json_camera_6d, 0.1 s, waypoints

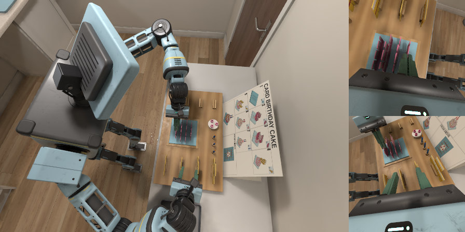R 62 235 696, 20 -39 90, 97 20 -12, 47. L 11 63 865, -5 87 49, -99 -9 7, 1. Base. Camera 898, -3 -41 -91
{"right": {"position": [0.062, 0.235, 0.696], "rotation": [0.134, -0.897, -0.422, 0.971, 0.203, -0.124], "gripper": 0.047}, "left": {"position": [0.011, 0.063, 0.865], "rotation": [-0.107, 0.488, -0.866, -0.993, -0.093, 0.070], "gripper": 0.001}, "base": [0.000, 0.000, 0.000]}

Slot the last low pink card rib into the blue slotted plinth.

{"right": {"position": [0.097, 0.227, 0.718], "rotation": [0.089, -0.943, -0.321, 0.988, 0.124, -0.090], "gripper": 0.044}, "left": {"position": [0.011, 0.062, 0.864], "rotation": [-0.111, 0.483, -0.869, -0.993, -0.094, 0.074], "gripper": 0.000}, "base": [0.000, 0.000, 0.000]}
